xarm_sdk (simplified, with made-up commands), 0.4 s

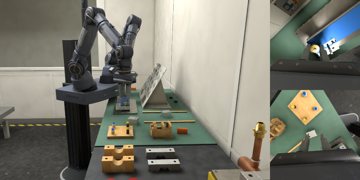R 475 -313 161, 0 0 -100, -100 9 0, 34. L 264 47 67, 0 0 -100, -20 -98 0, 27. Base. Camera 1017 -1212 449, -46 86 -24, 88 47 0
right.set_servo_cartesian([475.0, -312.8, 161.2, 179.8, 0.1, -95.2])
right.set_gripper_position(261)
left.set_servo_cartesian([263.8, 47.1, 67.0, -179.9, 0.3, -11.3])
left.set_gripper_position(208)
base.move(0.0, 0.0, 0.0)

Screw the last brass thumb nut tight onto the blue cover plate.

right.set_servo_cartesian([474.9, -312.6, 161.4, 179.8, 0.1, -95.2])
left.set_servo_cartesian([262.5, 48.4, 66.6, -180.2, 0.3, -63.2])
left.set_gripper_position(0)
base.move(0.0, 0.1, 0.0)
